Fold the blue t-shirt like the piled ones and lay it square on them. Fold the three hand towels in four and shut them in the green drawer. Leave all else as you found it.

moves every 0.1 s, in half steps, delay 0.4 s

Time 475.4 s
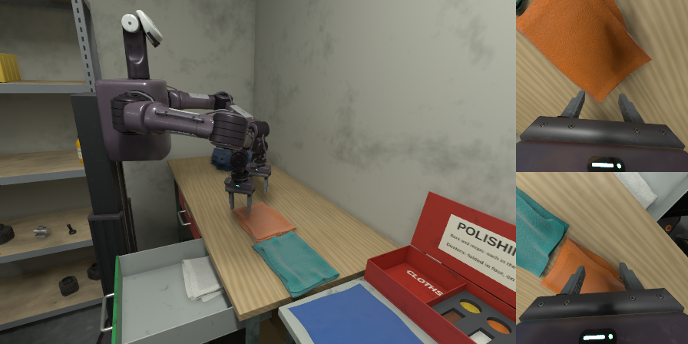C520 R487633490502600500407502536063e481537422 L506633538502600499407502536062e456536589

R502506514500520500500 L521504481500522500500
R502506514500522500500 L519506479500520500500
R502508514500522500500 L519508479500520498500
R502508514500522498500 L519510479500522498500
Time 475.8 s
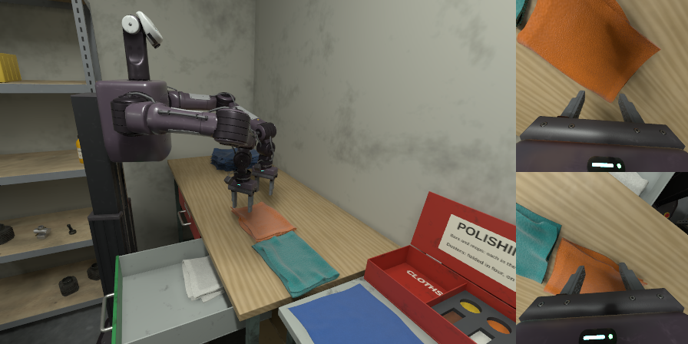C520 R488634494500600500414500550063e482536427 L512634536500600500414500550062e460536581

R502510514500522498500 L517510478500522500500
R502510514500520500500 L517510480500522500500
R502510514500520500500 L515508480500522500500
R500510512500522500500 L511510483500522498500
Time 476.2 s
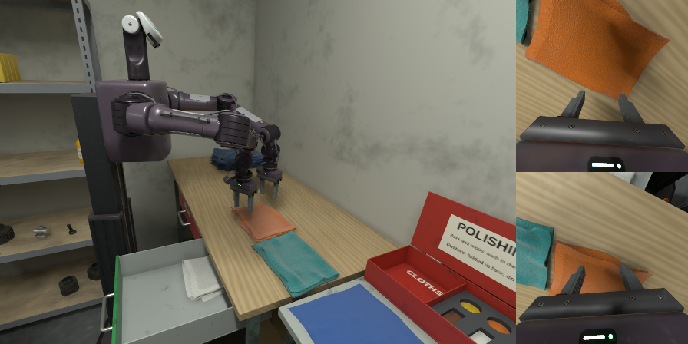C520 R489636497500600500423500564063e483538430 L518635531500600500423500564062e463537573

R500510510500522500500 L508510485498520498500
R502510510500516500500 L506510489500516500500
R504510511500512500500 L503508490500512500500
R505510509500510498500 L502510490500510500500
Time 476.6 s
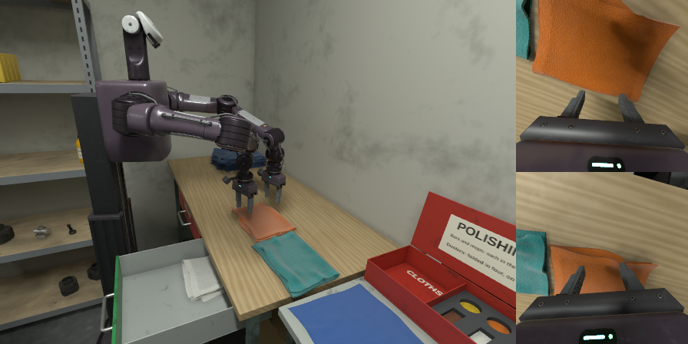C520 R490638501500600500435500576063e483541433 L522638527500600500435499576062e464538564

R503510509500508498500 L501510492500508500500
R501510508500508500500 L499510492500508500500
R503508509500510500500 L499508496500508498500
R501508506500508500500 L497508495500508500500
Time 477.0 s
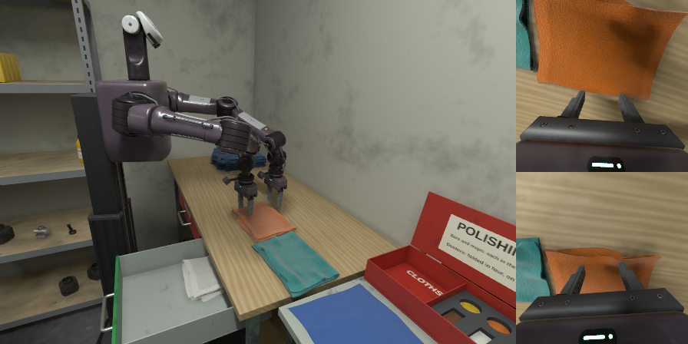C520 R491641503500600499444500583063e483544435 L524641524500600500444500583062e465540559

R501506504500506500500 L494506497500506500500
R499504504 L494504497500504500500
R500502502500502500500 L496502499
L496500501500502500500
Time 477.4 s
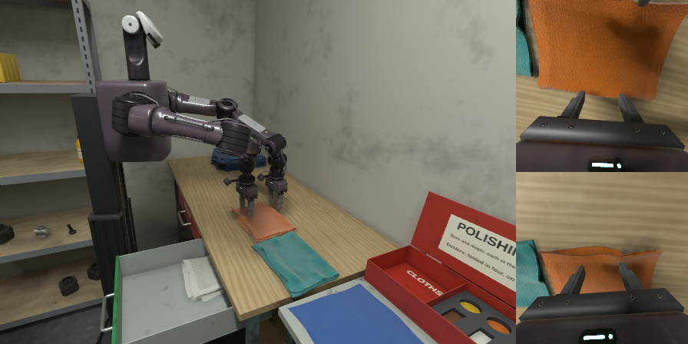C520 R492643504500600499450500587063e483546437 L524643522500600500450500586062e465541556

hold
hold
hold
hold
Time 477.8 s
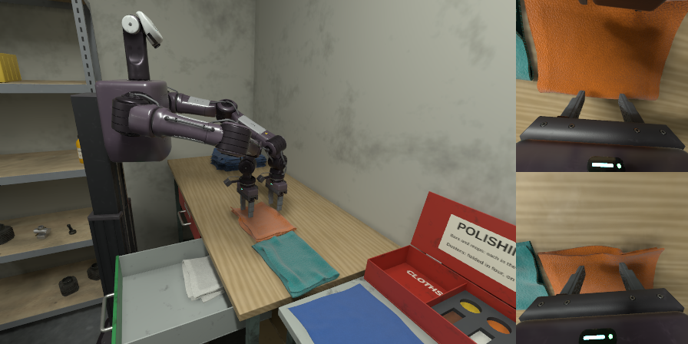C520 R493644505500600499452500588063e483547438 L524644522500600500452500588062e465542554

L494498501
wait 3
R498502502500500498500e501494506 L496502501498500500503
R500506502502500498503 L496506501
R500512502502500498500 L495510503
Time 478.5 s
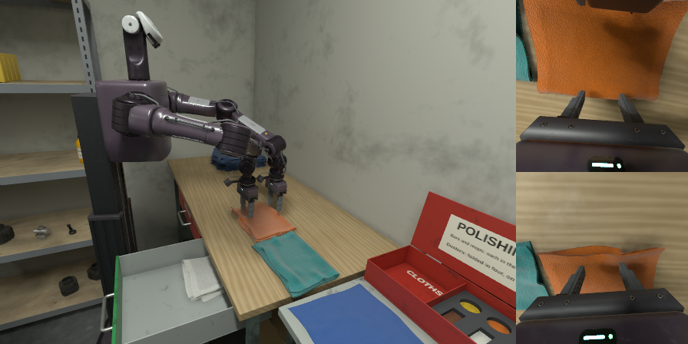C520 R493644505500600499452500588063e483547438 L524644522500600500453500588062e465542555

R502516500500500498504 L495514503500498502505
R502516502501498496500 L495516503
R499516504503498496504 L495516503498498502500
R500516502 L495514503498498502500
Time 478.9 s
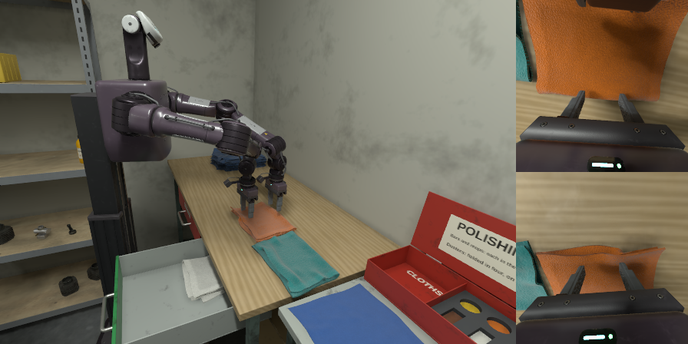C520 R493645505500600500452500588063e483546439 L524645522500600499453500588062e465543555

R502516502500500498500 L496514501
R502516502503500496500 L496516501498500502500
R500516502 L495516503498500502503
R500514502500498498500 L495512503500498502500
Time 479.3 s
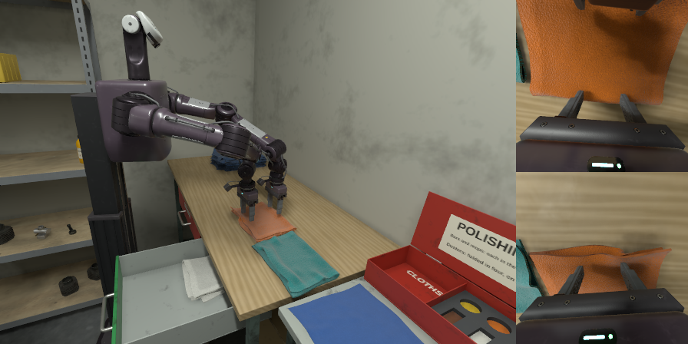C520 R494649506502600502451500587068e482548439 L524649523498600498451500587067e464545553

R500508502500498498500 L496508501
hold
R498500500
L493498503
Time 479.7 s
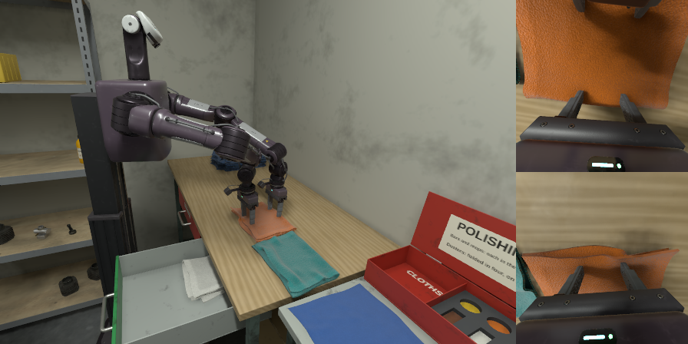C520 R494653506504600503451500587068e482550439 L524653523496600497451501587067e464549550

hold
hold
hold
hold
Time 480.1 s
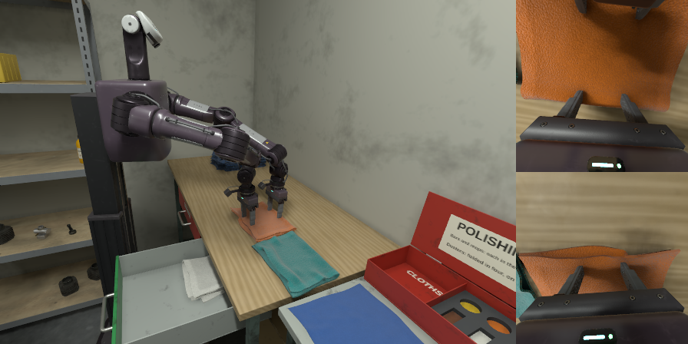C520 R494654506505600503451500587068e482551439 L524654523496600497450500587070e463550548

hold
L491498503
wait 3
R498500500 L496500501
R498502500 L494504501
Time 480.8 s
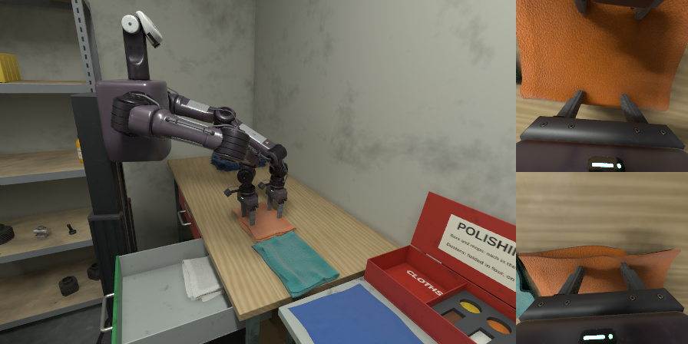C520 R494654506505600503451500587068e482551439 L524654523496600497450500587070e463550549

R498504500 L494506501
R498504502 L494506501
R500504502 L493506503
R500504500 L493506505
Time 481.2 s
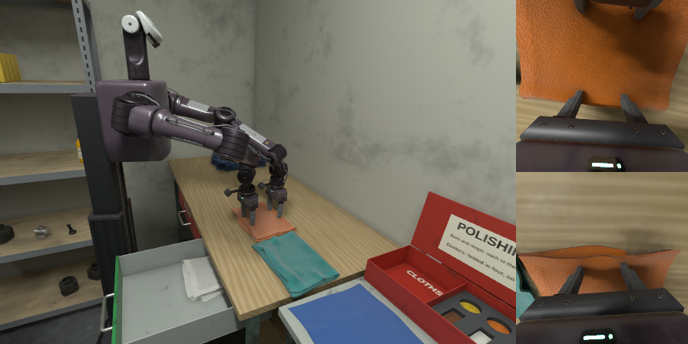C520 R495654506505600503451500587068e482551439 L524654523496600497450501587070e463550549

R498504500 L493506505
R498504500
R498506500 L493504505
L493506505
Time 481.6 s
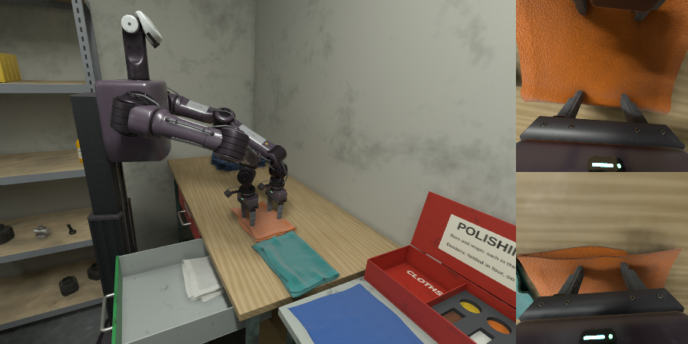C520 R495655506505600503451500587068e481552440 L524655523496600497450501587070e463551548

hold
R498506500 L493506503
L493508503
hold
R498508500500500500495 L493508505500500502492
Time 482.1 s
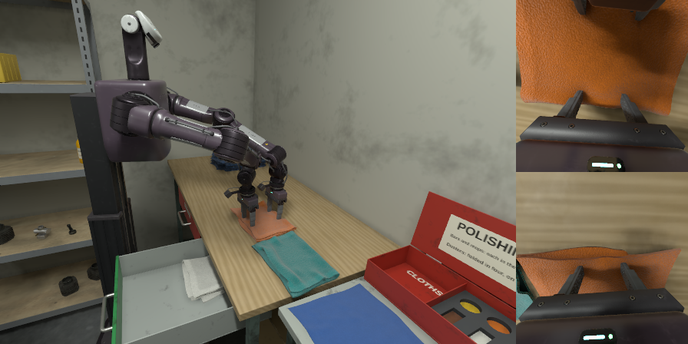C520 R495655506505600503450500587068e481552440 L524655523496600497450501587070e463552547

hold
R498506500 L493506505500500500500
hold
L493508503
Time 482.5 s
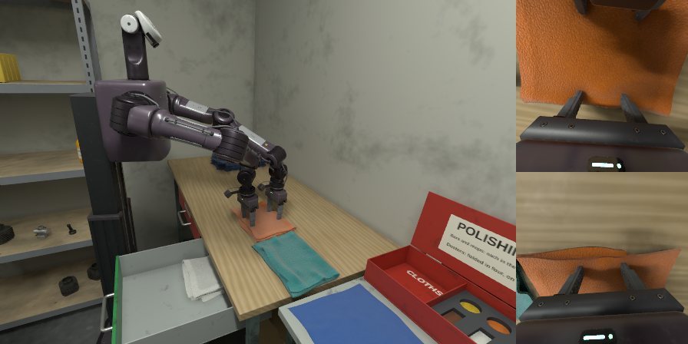C520 R495655506505600503450500587068e481552440 L524656523496600497450501587070e463552547

L493508503500500500503
R498506500500502500495 L493506503500500500497
hold
R498508500
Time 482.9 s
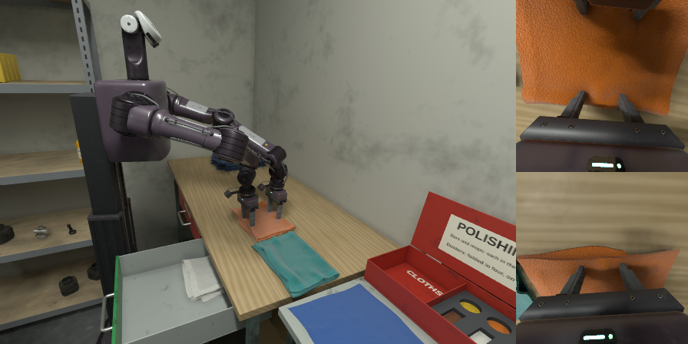C520 R495655506505600503450499587064e481552440 L524656523496600497451501587062e463552547

hold
R498506500
hold
R498506500500500500495 L494506501500500500494
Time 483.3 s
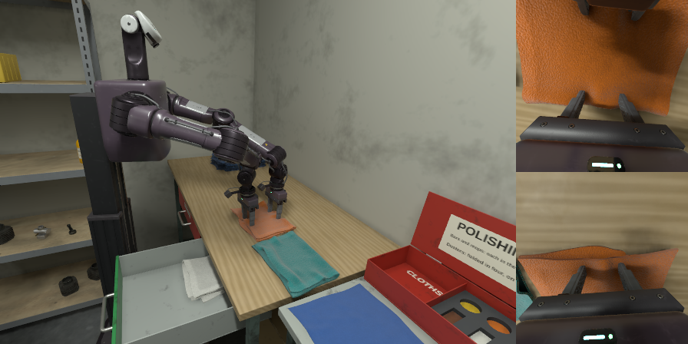C520 R495655507505600503451499587059e481552440 L524656523496600497451501587062e463552547

hold
hold
hold
hold
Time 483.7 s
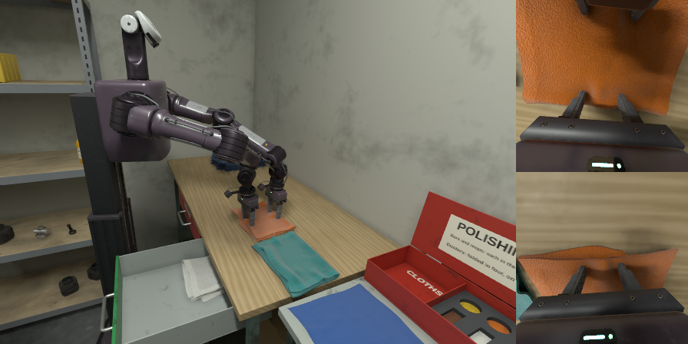C520 R495655507505600503451499587059e481552440 L524656523496600497451501587060e463552547

hold
R498508500498500500495 L494508501500500500495
hold
L494506501
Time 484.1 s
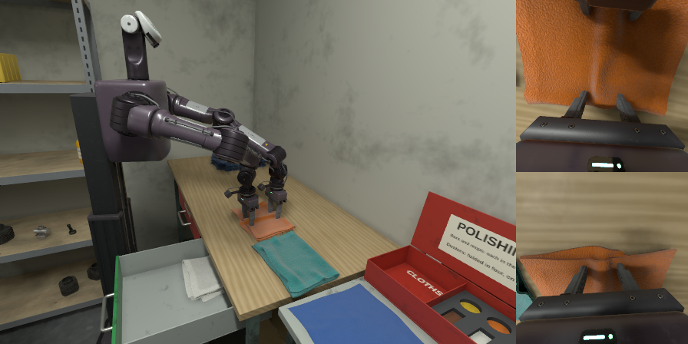C520 R495655507505600503451499587054e481552440 L524656523496600497451501587054e463552547

hold
hold
hold
R496506497500500500495 L493506503500500502495
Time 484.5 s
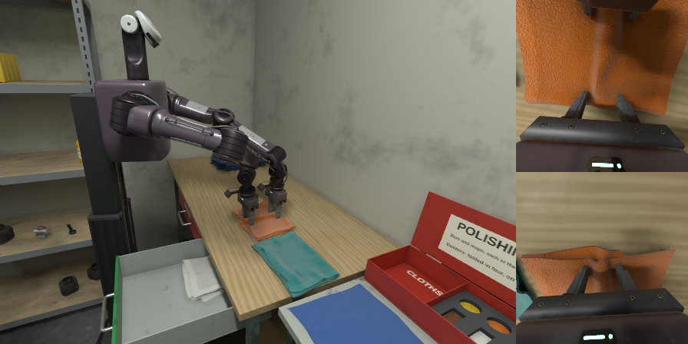C520 R495655507505600503451500587050e481552440 L524656523497600497451501587050e463552547

hold
hold
hold
R498508500
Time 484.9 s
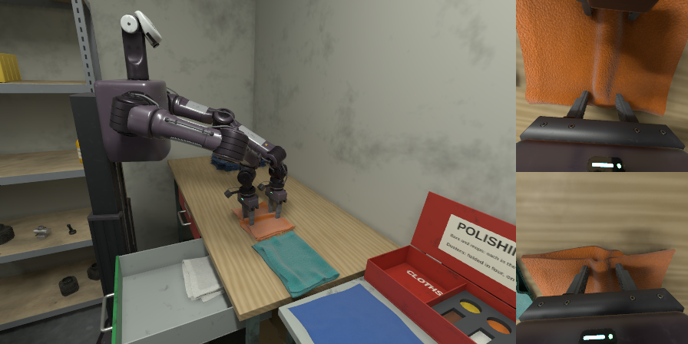C520 R495655507505600503451500587050e481552440 L524656523496600497451501587046e463552547

L494508501
R498506500500500500495 L494508501500500500495
hold
L493506503
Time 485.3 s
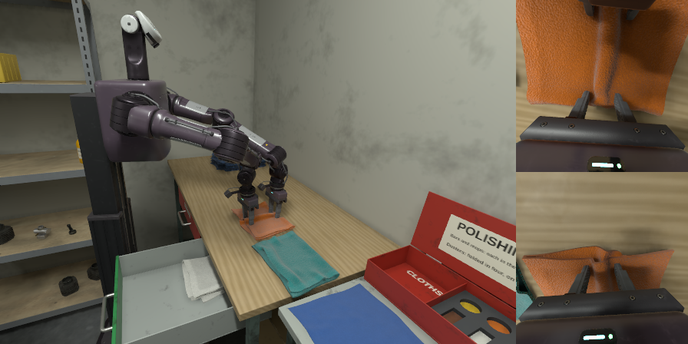C520 R495655507505600503451500587045e481552440 L524656523496600497451500587045e462552546

hold
L493508503
R498508498
R498508498498500500495 L493506503500500500494
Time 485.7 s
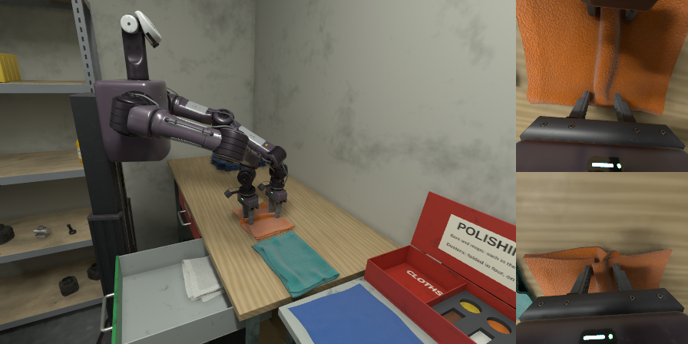C520 R495655507505600503451499587040e481552440 L524656523496600497451500587041e462552546

hold
L493508503
hold
hold
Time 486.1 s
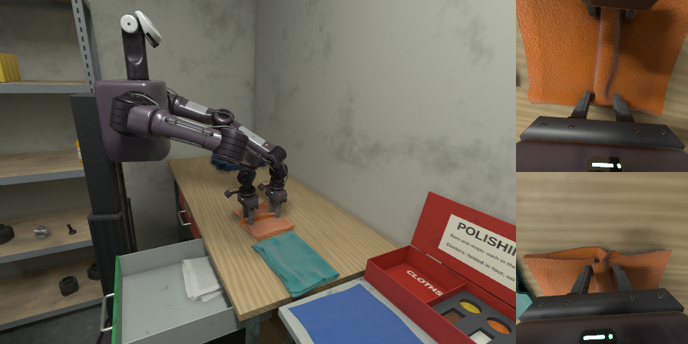C520 R495655507505600503451499587040e481552440 L524656523496600497451500587036e462552546

R496506497
R496506497500500500495 L493506503500500500495
R498508498
L493508503
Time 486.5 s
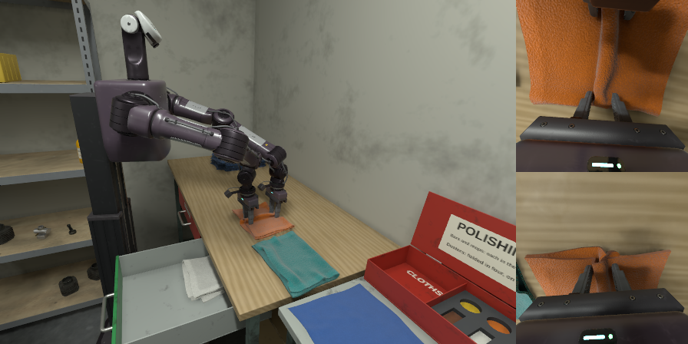C520 R495655507505600503450500587036e481552440 L524656523496600497451501587036e462552546

hold
L493506503500500500490
hold
R498508498500500500495 L493508503500498500503
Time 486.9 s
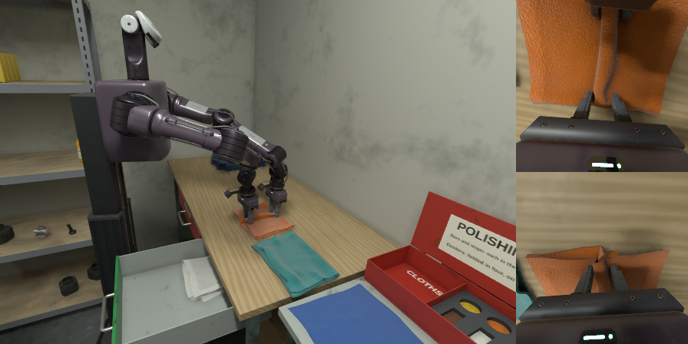C520 R495655507505600503450499587031e481552440 L524656523496600497451501587036e463552546

hold
R498506498498502500495
hold
R498508500 L493506503
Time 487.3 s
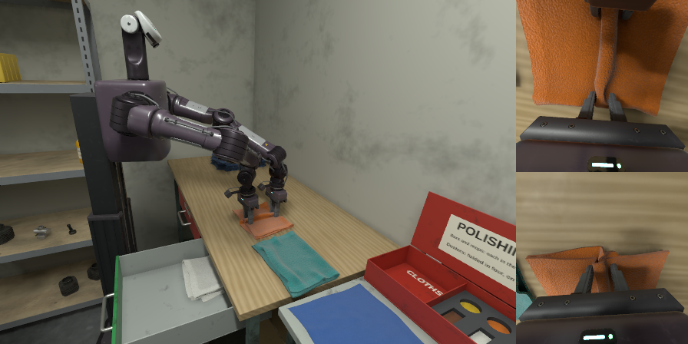C520 R495655507505600503450499587031e481552440 L524656523496600497451501587025e463552547

hold
R496508497500500500494 L493508503500500500493
hold
L493506503
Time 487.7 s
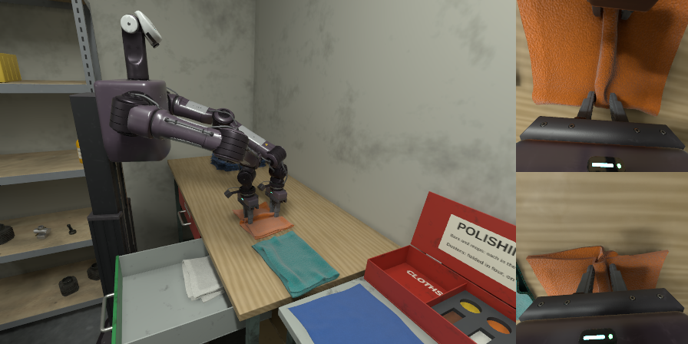C520 R495655507505600503451500587027e481552440 L524656523496600497450501587028e463552547

L493506503500500502504
R500500500500500500500 L498498502500500500508
hold
L496502501
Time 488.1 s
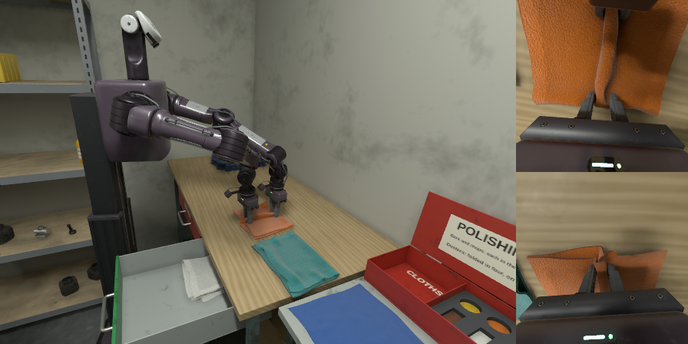C520 R495655507505600504451499587022e481552440 L524656523497600497450501587028e463552547

hold
hold
hold
R498502500500500500492 L494502501500500500490
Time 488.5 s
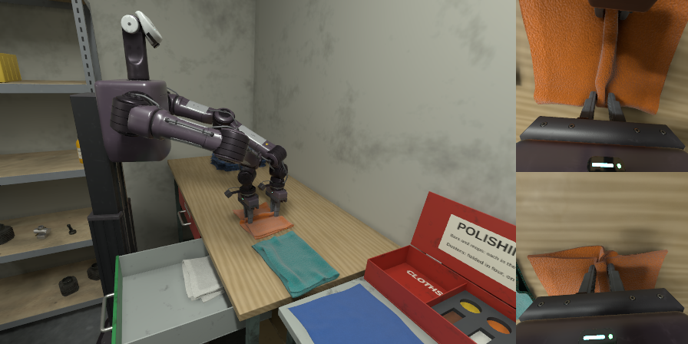C520 R495655507505600504451499587022e481552439 L524655523496600497451501587023e463552547

L494502501500500500490
L494502501500500500490
hold
R496502499
L496502501
R498502500500500500494 L495502503500500500496
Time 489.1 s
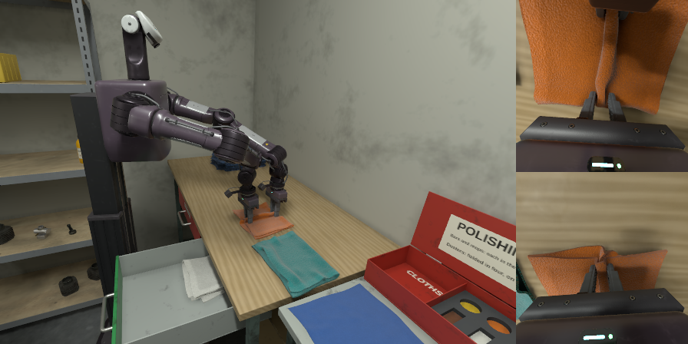C520 R495655507505600504451499587016e481552439 L524655523496600497451501587023e463552547

hold
hold
R498502500500500500493 L496504501500500500494
R498502500500500500493 L496504501500500498494
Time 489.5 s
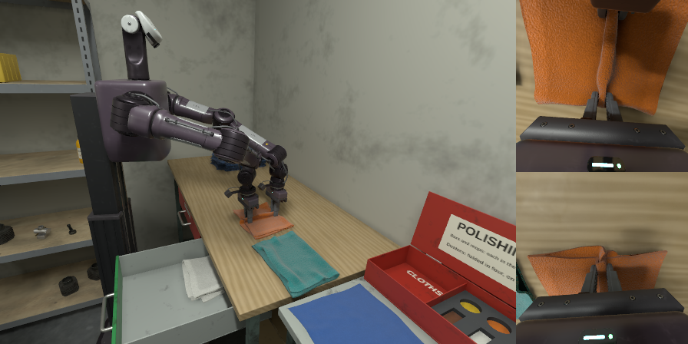C520 R495655507505600504451499587015e481552439 L524655523496600497451501587013e463552547

R496502497500500500494 L494502501500500498495
R496502499498500500494 L493504503500500500495
R498502500498500500494 L496504501500500500495
hold
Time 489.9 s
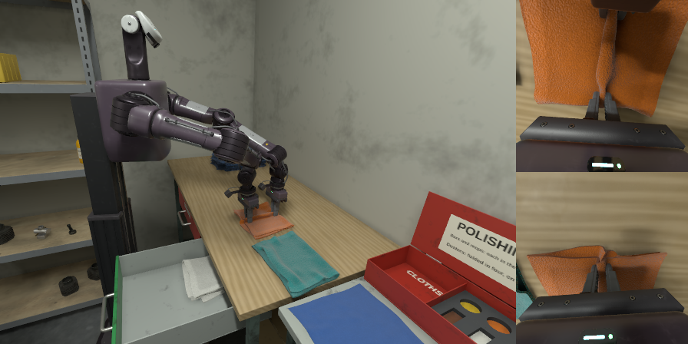C520 R495655507505600504451499587013e481552439 L524655523496600497451501587010e463552546

hold
hold
hold
hold
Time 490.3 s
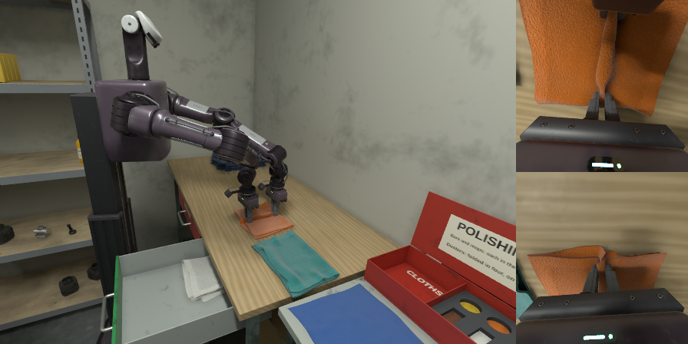C520 R495655507505600503451500587012e481552440 L524655523497600497451501587009e463551547

hold
R496500497 L493502503
L493500503
R496496497 L493498503
R496492497 L493494503500498502500
R496488497 L495488503
R496486499 L496484501
R496482499 L493480503
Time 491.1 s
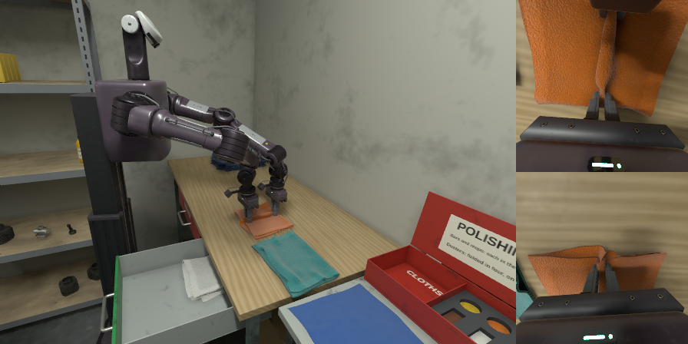C520 R495655507505600503451499587012e481552440 L524655523497600497451501587009e463551548

R496478499 L493476503
R496474499 L495472505
R494472497 L493472505
R494470497 L493470503
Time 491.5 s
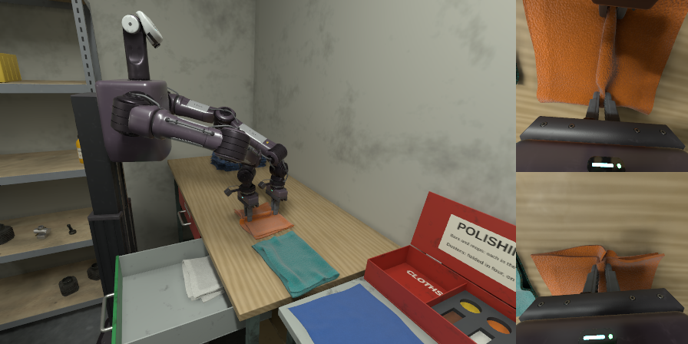C520 R495653507505600503451500587012e482551439 L524653523496600497450501587009e463550549

R494468499500500502500 L493466503502500502500
R494462501502502502500 L493460505504500503500
R492458501504502503500 L491458505506502501500
R490454502504500503500e503474490 L491454507506502501500
